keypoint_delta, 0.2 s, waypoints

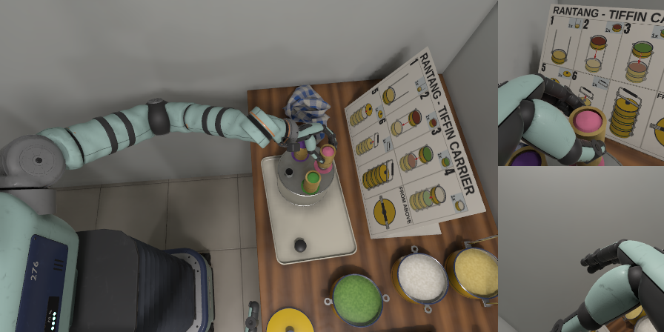R 21 439 -38, 46 -10 88, 88 -5 -47, 81, tips 13 -10 103, 18 89 104, 3 90 105. L 147 724 330, 53 71 -45, -65 0 -76, 32, tips 12 -16 104, 18 -60 105, 3 -61 105. Base. Camera 1707, -6 92 38, 100 7 0

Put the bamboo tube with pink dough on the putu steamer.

R500500500500500500500500500 L501509499510501512490500490t501489498i500508498m500504499 B500500500
